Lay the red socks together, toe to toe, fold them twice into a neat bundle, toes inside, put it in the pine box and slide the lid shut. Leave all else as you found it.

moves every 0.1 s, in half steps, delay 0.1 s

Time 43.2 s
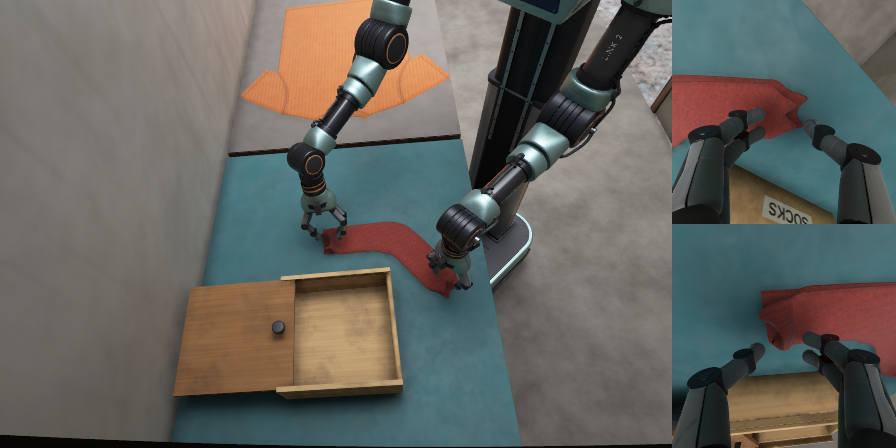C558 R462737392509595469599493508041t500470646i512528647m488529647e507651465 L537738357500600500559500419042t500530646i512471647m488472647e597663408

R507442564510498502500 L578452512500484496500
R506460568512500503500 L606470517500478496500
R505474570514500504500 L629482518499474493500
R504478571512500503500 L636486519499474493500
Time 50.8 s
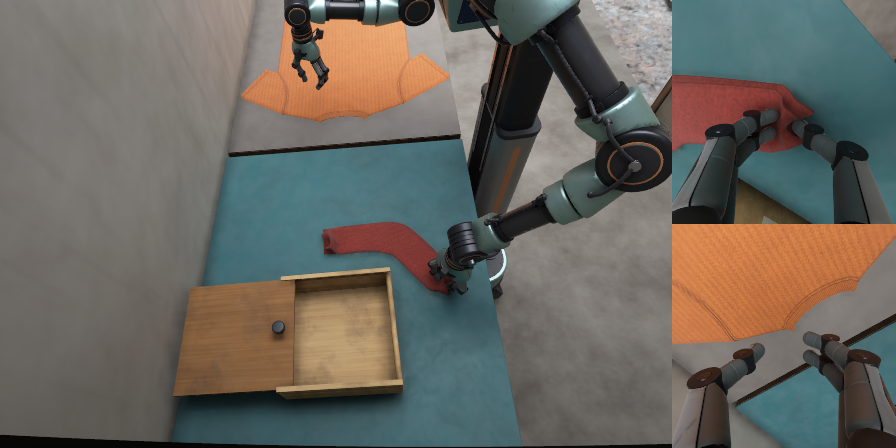C558 R451714518500600500584500447042t500470646i512529647m488529647e530664525 L536748358492599511559513421015t500517645i512486647m488484647e594631355

L497500507t500496500i500506500m500505500
Lt500496500i500506499m500505500
L498500504t500496500i500506499m500505500
Lt500495500i500506500m500505500
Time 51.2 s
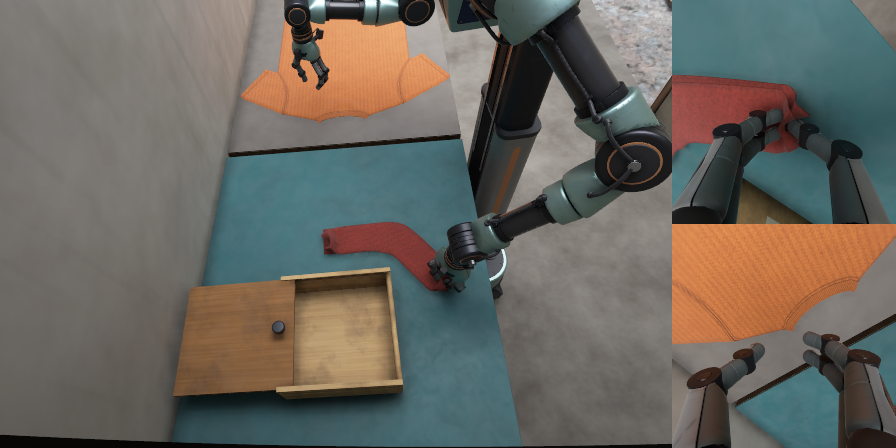C558 R451714518500600500584500447042t500470646i512529647m488529647e530664525 L535748359491599512559515421005t500513645i512492647m488490647e594631356

L500498504t500495500m500505500
L495488511491500492500t500496500i500506500m500506500
L486474522482500486500t500499499i500501499m500506499
L470452539477494482500t500495498i500505498m500503499
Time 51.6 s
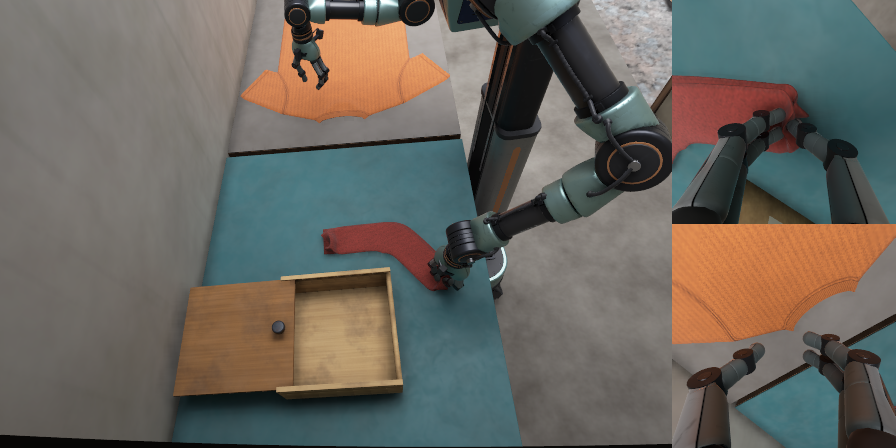C558 R451714518500600500584500447042t500470646i512529647m488529647e530664525 L534747360492599510559513420001t500512647i512494648m488494647e594631356

L459436554477490482500t500490496i500508496m500504497
L451432564478486484500m500505498
L448442565482486486500i500508497m500505498
L444466565484484487500
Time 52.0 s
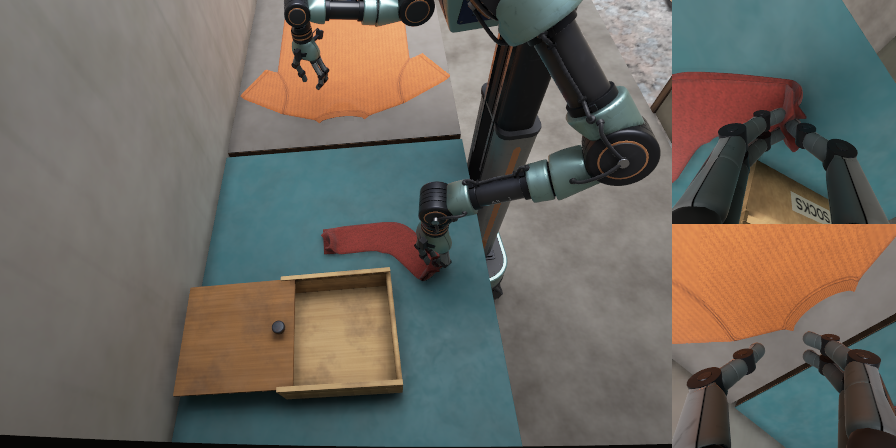C558 R451714518500600500584500447042t500470646i512529647m488529647e530664525 L527736370504600495564493424000t500511646i512494648m488496647e594639366

L440490564487484486500
L445514557488486486500
L446528549489490489500
L452538540491492490500
